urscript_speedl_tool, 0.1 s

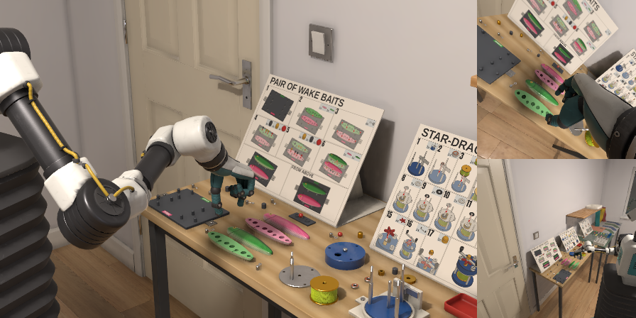R -32 718 1498, -1 100 0, 72 0 69, 31, tips 15 15 124, 15 77 126, 6 44 74, -10 40 66, -21 39 60. Base. Camera 837, -1 38 93, 100 2 0

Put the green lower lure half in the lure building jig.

speedl(in_tool([-0.018, 0.013, 0.204, 0.04, -0.05, 0.22]), a=5)
rq_move(219)
set_thumb([0.010, 0.160, -0.030])
set_index([0.021, -0.157, -0.040])
set_middle([0.000, 0.000, -0.029])
set_ring([0.002, 0.007, -0.032])
set_little([-0.003, 0.000, -0.020])
set_base([0.000, 0.000, 0.00])
